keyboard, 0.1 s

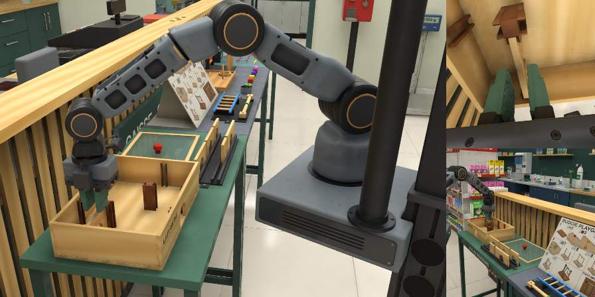R -264 491 803, 0 100 0, 98 0 -17, 18. Base. Camera 600, 0 41 91, 100 -1 0

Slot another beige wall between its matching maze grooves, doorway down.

> d13 r7 w21 z34
